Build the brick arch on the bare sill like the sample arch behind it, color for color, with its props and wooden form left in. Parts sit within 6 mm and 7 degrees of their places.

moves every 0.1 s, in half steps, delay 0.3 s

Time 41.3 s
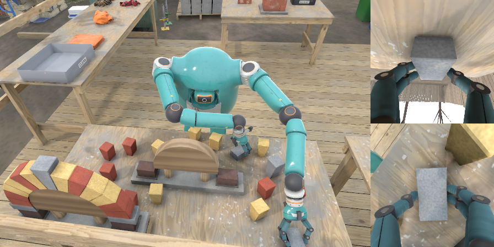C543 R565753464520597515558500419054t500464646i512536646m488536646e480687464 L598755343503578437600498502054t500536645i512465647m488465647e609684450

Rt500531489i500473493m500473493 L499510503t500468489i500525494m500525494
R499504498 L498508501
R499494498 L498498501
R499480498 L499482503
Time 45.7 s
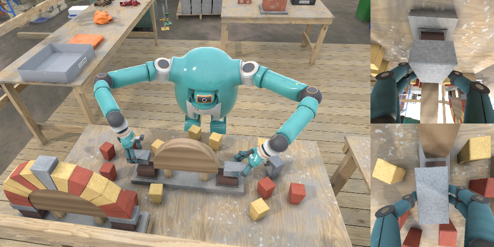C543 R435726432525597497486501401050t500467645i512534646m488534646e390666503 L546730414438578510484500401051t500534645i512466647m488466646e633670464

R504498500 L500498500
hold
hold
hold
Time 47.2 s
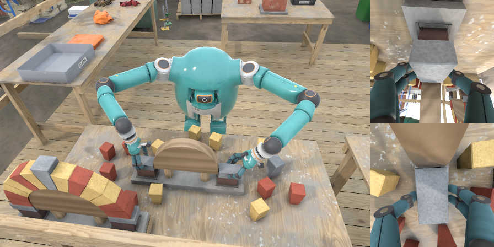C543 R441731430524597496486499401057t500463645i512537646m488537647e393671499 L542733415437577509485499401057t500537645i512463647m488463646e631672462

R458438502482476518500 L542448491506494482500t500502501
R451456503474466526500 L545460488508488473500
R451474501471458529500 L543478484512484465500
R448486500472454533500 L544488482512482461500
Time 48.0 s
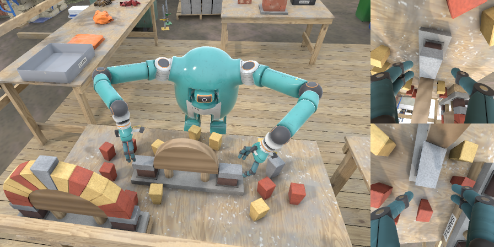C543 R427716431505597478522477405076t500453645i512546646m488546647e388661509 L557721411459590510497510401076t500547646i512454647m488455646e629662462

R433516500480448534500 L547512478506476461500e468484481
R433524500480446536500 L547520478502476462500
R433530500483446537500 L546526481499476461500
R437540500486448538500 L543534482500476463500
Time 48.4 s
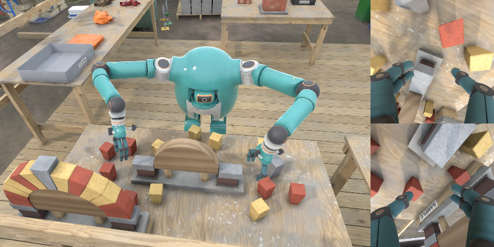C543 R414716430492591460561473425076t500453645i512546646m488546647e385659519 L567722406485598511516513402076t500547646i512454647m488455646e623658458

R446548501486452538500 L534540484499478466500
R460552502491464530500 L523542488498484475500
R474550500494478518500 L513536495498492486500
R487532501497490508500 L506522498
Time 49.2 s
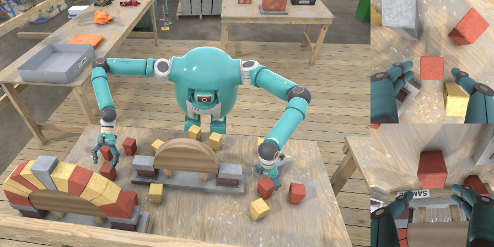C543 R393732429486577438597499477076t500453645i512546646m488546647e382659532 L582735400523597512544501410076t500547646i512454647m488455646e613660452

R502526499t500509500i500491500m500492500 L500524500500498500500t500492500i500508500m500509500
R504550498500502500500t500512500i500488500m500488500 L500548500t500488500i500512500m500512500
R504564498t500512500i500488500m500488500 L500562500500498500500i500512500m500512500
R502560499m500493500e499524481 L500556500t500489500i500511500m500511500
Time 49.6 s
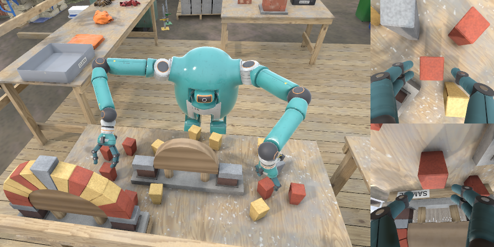C543 R393733429486577438597500477076t500453645i512546646m488546647e382659532 L582735400523597511544500410075t500547646i512455647m488455646e613661452

R501544502t500507499i500495499m500495499e500514485 L500542500t500494498i500505499m500505499
R500524500t500518496i500487498m500487498 L500524500t500484496i500512498m500512498
R500514500t500529491i500478495m500478495 L500514500t500473491i500520495m500520495
R500510500t500530490i500477494m500477494 L500508500t500470490i500522494m500522494
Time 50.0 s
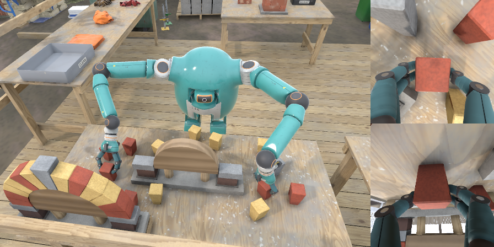C543 R394745429485577438597499476054t500464645i512535647m488536647e382665528 L582747401522597512545500411053t500536646i512465647m488466647e612666450

R500508500t500532489i500474494m500475494 Lt500468489i500525493m500526493
R500504500 L501504502
R502494499 L501494502
R502480499 L501480502
R502452499 L500452500
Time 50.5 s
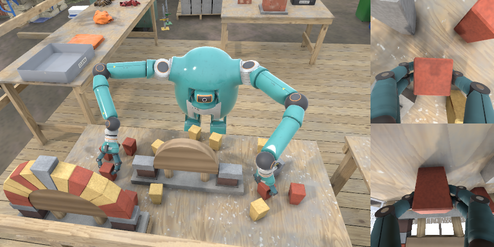C543 R393747429485576437597500476051t500466645i512534646m488534646e382666527 L582749400522597511545500411051t500535645i512467646m488467646e612668450

R499426498 L500428500
R501444502 L498444501
R501474502 L498474501
L500492500
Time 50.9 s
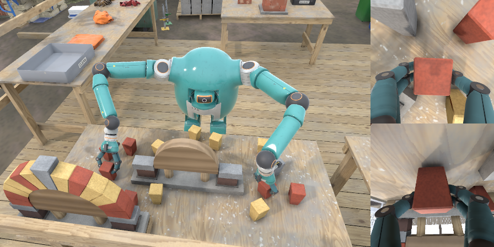C543 R393743429485577438597500476050t500466645i512534646m488534646e382664529 L582745400523597512545501411051t500534645i512467646m488467646e613666451

hold
hold
hold
R501498502
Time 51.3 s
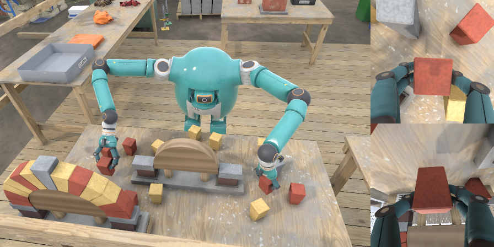C543 R393735429485577438597500476050t500466645i512534646m488534646e382660531 L582737400522597512545500411051t500534645i512467646m488467646e613662451

hold
L500500500
hold
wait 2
R503484501501502497500 L498484501499500503500
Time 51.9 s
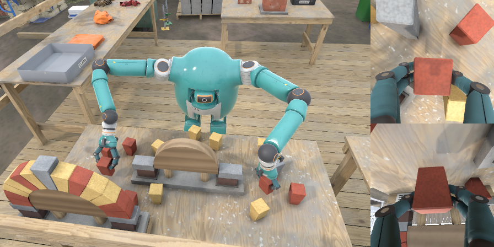C543 R393735429485577438597500476050t500466645i512534646m488534646e382660531 L582737400522597512545500411051t500534645i512467646m488467646e613662451

R507470501503506492500 L495470504499502507500e507478506
R512456502505514481500 L492458506499504520500e522474517
R514454503508522466500 L487454510500508530500e535484522
R519452503513528458500 L486452512498510538500
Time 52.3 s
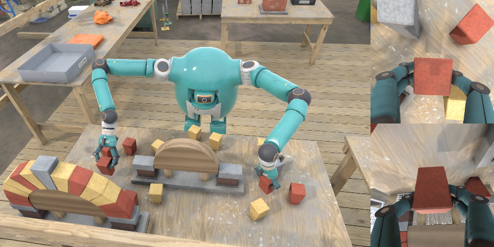C543 R394733429486578438597498475050t500466645i512534647m488534646e382660531 L582736400521597511545501411051t500534645i512467646m488467646e614662452

R523454503515532453500 L484454513498512542500
R525456503515536453500 L481456512497514545500
R527458502518536454500 L479460513495514545500
R533462502520536455500 L477462514492514544500
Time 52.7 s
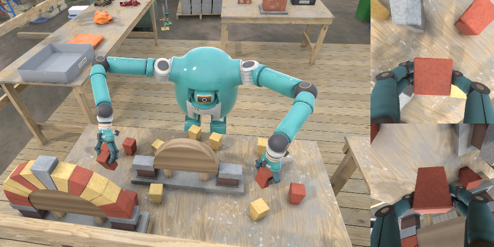C543 R398724430497584446588477458050t500466645i512534647m488534646e382657532 L578727402499599510538510408051t500534645i512467646m488467646e621658456

R536464503520536455500 L474464515490514543500
R538468504522534454500 L472468516490516543500
R541472505525534455500 L470472517492516544500
R546478503526532457500 L466478516492516544500
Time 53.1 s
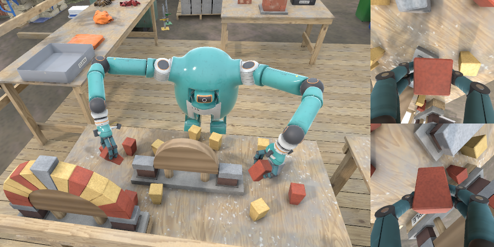C543 R405716430514589457561458433050t500466645i512534647m488534646e383656529 L572718405467594508524516404051t500534645i512467646m488467646e630658464

R550482501526530457500 L464484517490516543500
R551490503528528458500 L461492516490516543500
R551498503531526459500e506508474 L459500517492518544500
R550506501533524460500 L459510515492516544500
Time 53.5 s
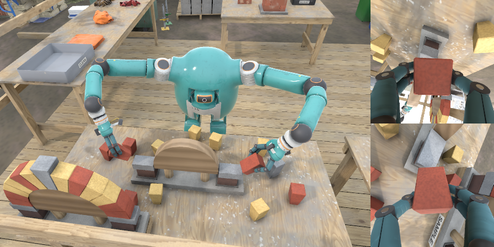C543 R414711431534588467527457414050t500466645i512534647m488534646e384657525 L564713409439579508507515401051t500534645i512467646m488467646e637661469

R551512498536522461500 L460518512492514544500
R551524498538520465500 L460528512490512543500
R549534497535518470500 L459536510490508539500
R544538497524512479500 L463538509494504526500e490546491
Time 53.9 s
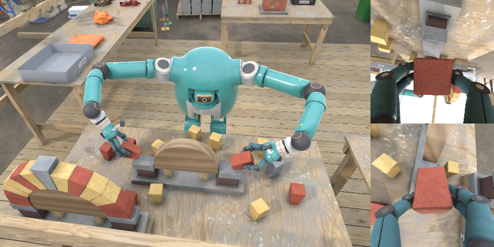C543 R426711432555581479499476403050t500466645i512534647m488534646e385660519 L555714412418556512491509401051t500534645i512467646m488467646e639668470

R536536498511504489500 L468536507496502512500
R522522500503500497500 L480522504
L493508503
R501498502
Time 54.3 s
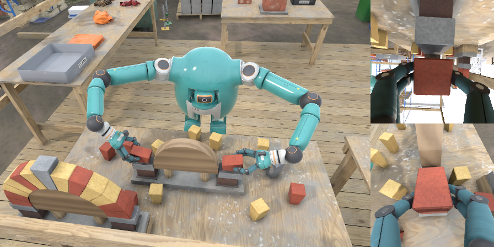C543 R437718431568572489486499401050t500466645i512534647m488534646e387666511 L547721414408536514485501401051t500534645i512467646m488467646e638680469

hold
R500498500
hold
hold
hold
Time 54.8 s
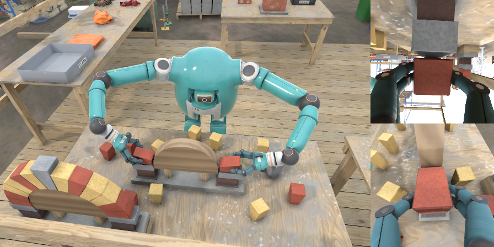C543 R438721431569572490486500401050t500466645i512534647m488534646e387668510 L545723414408536514485500401051t500534645i512467646m488467646e636682468

hold
hold
hold
L501496502
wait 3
R504506500499500498500t500516496i500486497m500487497 L494506500499498503500t500484497i500513498m500513498
R509510501500502496500t500499500i500499500m500499500 L490510502500498504500t500499500i500501500m500501500
R507508501t500499500i500501500m500501500 L490508502t500501500i500499500m500499500
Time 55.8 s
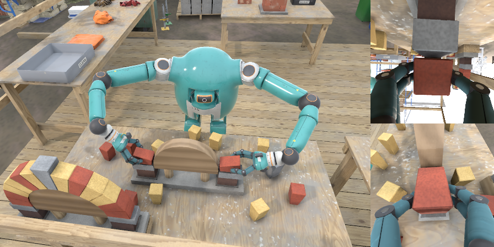C543 R438721431569572490486500401050t500466645i512534647m488534646e387668509 L545723415408536514485500401051t500534645i512467646m488467646e637682468

R502500499499500498500t500498500i500503500m500503500 Lt500502500i500497500m500498500
R498498501t500498500i500504500m500504500 L503500501t500503500i500497500m500497500
R493498503t500493500i500508500m500508500 L509500501t500507500i500492500m500492500
R476488504t500489500i500510500m500510500 L527496498t500512500i500490500m500489500
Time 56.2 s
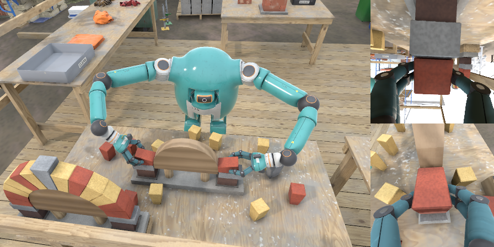C543 R440722430570571489485500401055t500463645i512535647m488535646e387669509 L543725415407534513486500401055t500537645i512465646m488465646e636684468

R456476509501500502500t500491500m500508500 L547490494t500508500m500491500
R436470522505504511500 L576486486498500490500
R421470535507508523500e489458537 L597484478495502478500
R422478543510510535500 L602486475493504468500
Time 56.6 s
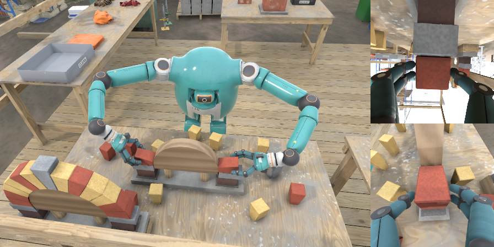C543 R436720431570571489485500401071t500456645i512543647m488543647e387669510 L547724414407534513486500401071t500545645i512457647m488457647e637683469

R430490546513512542500 L598492475492504460500
R432496545515514546500 L594496472493504456500
R433502547516516545500 L594498470492504454500
R434508549516516543500 L594502470492502454500
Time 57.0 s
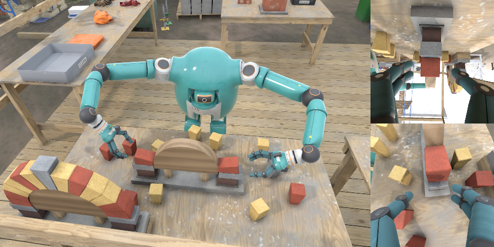C543 R420715439554583490479502402076t500453645i512546647m488546646e385661518 L567722409415550513484499401076t500547645i512454646m488454647e640677471

R434512549514514544500 L592506471492502454500e488470487
R434520549515512546500 L592512471494502453500e484472487
R433530547515512546500 L588516468494502453500
R437540546514510544500 L582526468493502456500
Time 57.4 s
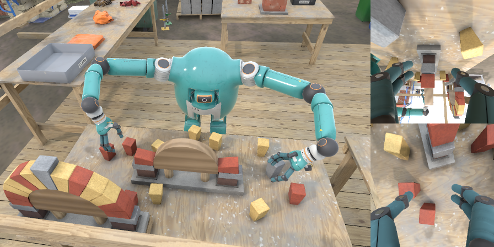C543 R405717450523597496466504406076t500453645i512546647m488546646e384656525 L588722403437577511481498402076t500547645i512454646m488454647e639670470

R444552543514508540500 L575542471493502457500
R460552529510506529500 L555546475496500469500
R476550516505502517500 L533544484498500484500
R490532506503500507500 L515530494499500492500
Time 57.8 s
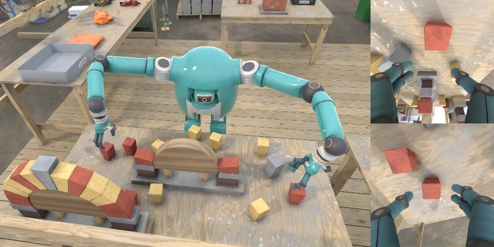C543 R390725460490599506458501409076t500453645i512546647m488546646e383654529 L608727396466594507479500402076t500547645i512454646m488454647e635666467

R497512503 L504512498
R500502500
hold
hold
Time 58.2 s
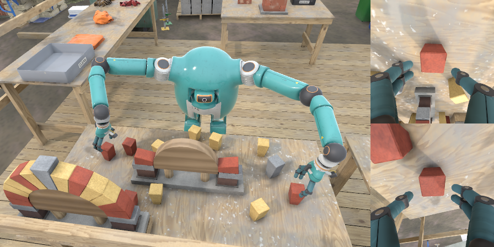C543 R385733464479597510456500410076t500453645i512546647m488546646e383657528 L615735393477597506479501402076t500547645i512454646m488454647e633668464

hold
R500524500t500509500i500492500m500491500 L499524498t500491500i500509500m500509500
R500548500t500513500i500488500m500488500 L499548498t500487500i500512500m500512500
R498560501501500502500t500513500i500488500m500488500 L499560498t500487500i500512500m500512500
R500556500t500511500i500488500m500489500 L499556498498500501500t500493500i500506500
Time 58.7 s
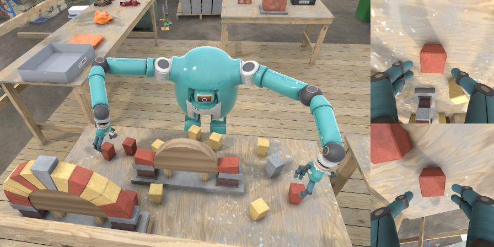C543 R385733464479597510456500410076t500453645i512546647m488546646e383657528 L614735393477597506479501402076t500547645i512454646m488454647e633668464

R500540500t500507499i500495499m500494499 L500540500t500493499i500506499m500506499
R501524502t500517496i500487497m500486497 L500524500t500482496i500515498m500514498
R500514500t500529491i500479495m500478495 L499512498t500471491i500523495m500522495
Rt500530489i500477494m500477494 L500510500t500470490i500524494m500523494
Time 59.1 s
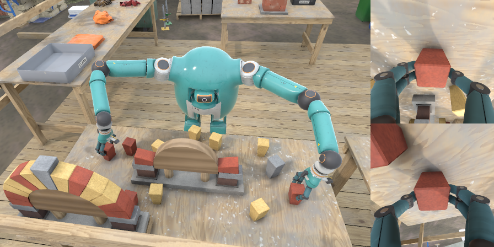C543 R385744463479597511456500410054t500465645i512536647m488535647e383661525 L614746393477597505478500402054t500536645i512464646m488464647e632673463

Rt500532489i500475494m500474494 Lt500468489i500525494m500525494
R498506501 L499506503m500524494
R498496501t500531490 L499496503
R498480501 L501482502
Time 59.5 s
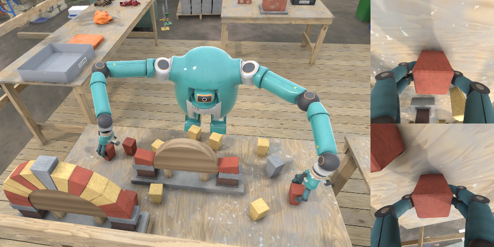C543 R385747463478597510456499410051t500467644i512534646m488534646e383662524 L614749392476597504478499402051t500534645i512467646m488467646e631675463

R497452499 L501452502
R499430498 L500428500
R501446502 L501444502
R501472502 L501474502
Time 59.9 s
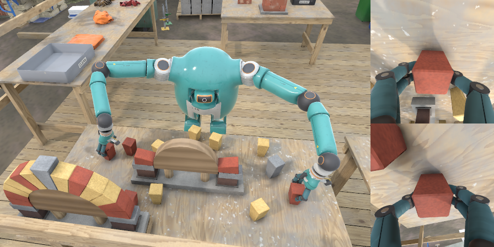C543 R385744464479597511456500410050t500467645i512534646m488534646e383661525 L614747393477597506478501402051t500534645i512466646m488466646e631674463

hold
L499494498
R500498500 L500496500
hold
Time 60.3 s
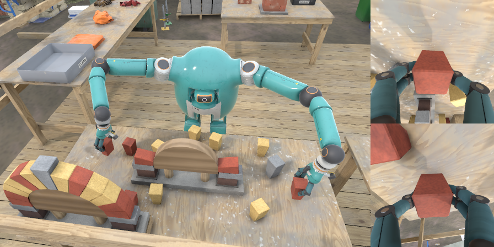C543 R385735464479597510456500410050t500467645i512534646m488534646e383658528 L614738393477597505478500402051t500534645i512466646m488466646e633670464

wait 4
L501500502
hold
hold
hold
